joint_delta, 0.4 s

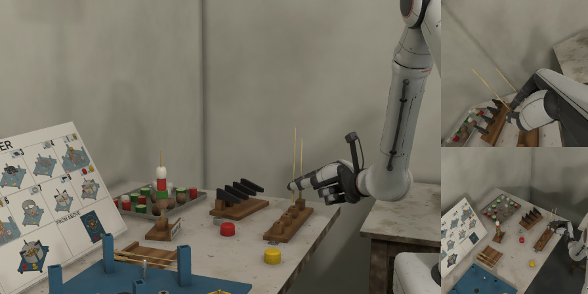R joints 79 43 118 137 67 -112, 342 -635 100, 89 -29 -34, -31 -95 -1, 0, tips 22 52 177, 23 81 179, 9 62 95, -14 59 85, -30 57 77. Torso joints 530. Base. Camera 354 877 522, 12 -97 -21, -99 -12 0

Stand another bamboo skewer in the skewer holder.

R501509501504513485500t501507498i501493498m500500500r500500499l500500500 B500500500
